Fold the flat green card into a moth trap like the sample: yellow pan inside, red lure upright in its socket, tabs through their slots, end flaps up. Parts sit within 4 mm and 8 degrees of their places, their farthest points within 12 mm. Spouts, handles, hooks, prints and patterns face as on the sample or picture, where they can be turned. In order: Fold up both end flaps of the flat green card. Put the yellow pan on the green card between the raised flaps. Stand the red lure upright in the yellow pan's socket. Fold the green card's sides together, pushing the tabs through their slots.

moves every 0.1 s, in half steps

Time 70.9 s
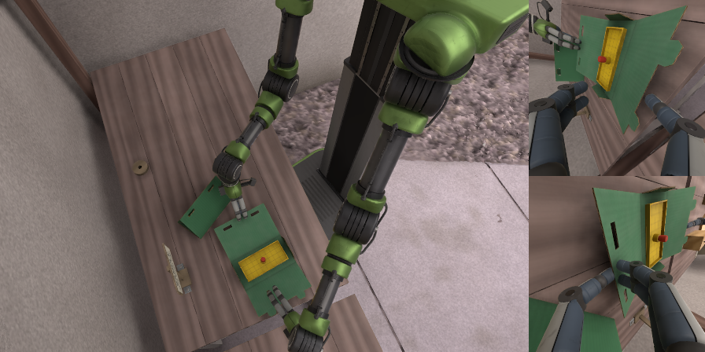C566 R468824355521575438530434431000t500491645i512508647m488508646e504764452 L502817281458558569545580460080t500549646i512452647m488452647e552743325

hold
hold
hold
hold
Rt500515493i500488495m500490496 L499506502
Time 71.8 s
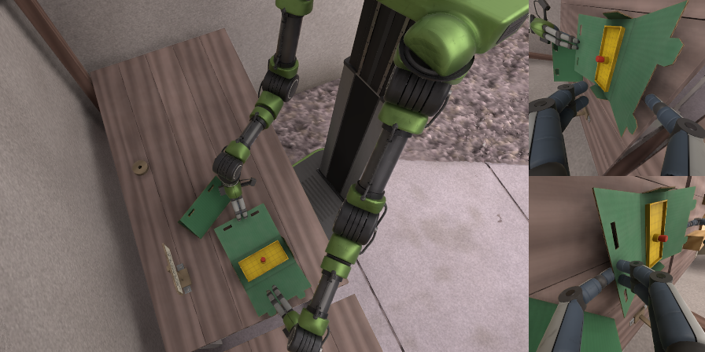C566 R468824355521575438530434431000t500491645i512508647m488508646e504764452 L501819282458558569545580460080t500549646i512452647m488452647e552743325

L490506524
L492498521
R499498502 L494492517
R500494500501500503500 L494488513
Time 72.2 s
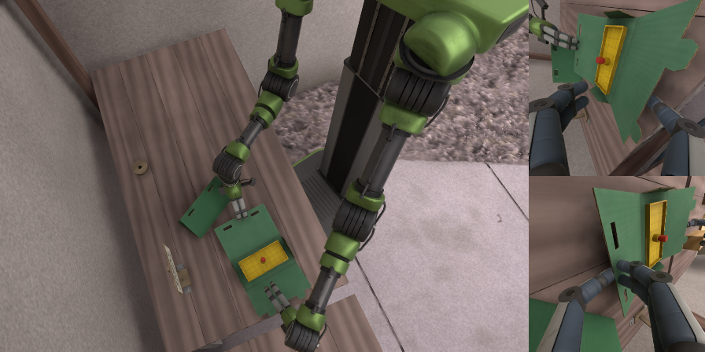C566 R468824355521575438530434431000t500491645i512508647m488508646e504764452 L500820285458558569545580460080t500549646i512452647m488452647e552745328

R502486497 L494482510503502499500
R508474491503498507500 L492472514506502499500
R512462484506498509500 L490460517510500499500
R516452474510498511500 L485452524513500498500
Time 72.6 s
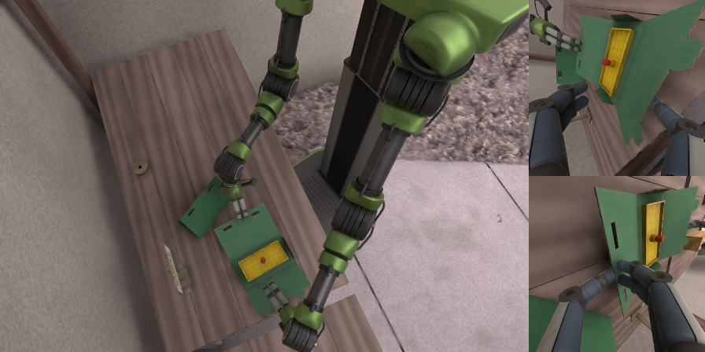C566 R468821353520577439532436430000t500492645i512508647m488508646e504764452 L498817287458557571545581462081t500550646i512452647m488452647e551746328

R520446468513496513500 L483448532513500498500
R523446463513496513500 L478452536514500497500t500499500
R525450459513496513500 L475456541515500498500
R527456456513496513500 L473462544515500498500
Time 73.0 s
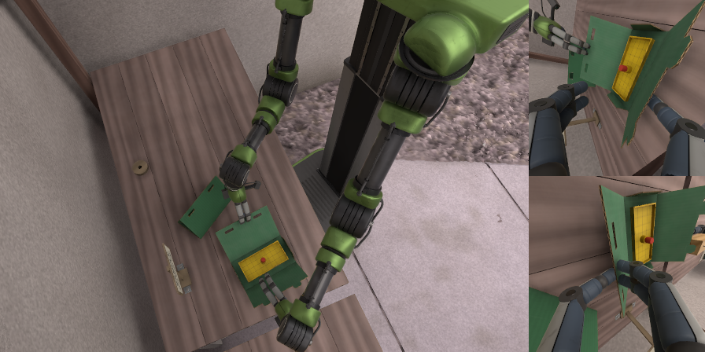C566 R471813348515582445538443427000t500493644i512507647m488508646e503762445 L495809291459552575546582467081t500550646i512452647m488452647e550747330

R529460452513494513500t500513493i500487494m500489495 L472470546517500499500
R530466451514494511500 L471478548515502498500
R532470447514494511500 L471484548517502496500t500499500
R533478445514494511500t500511495m500488495 L470492545517502496500
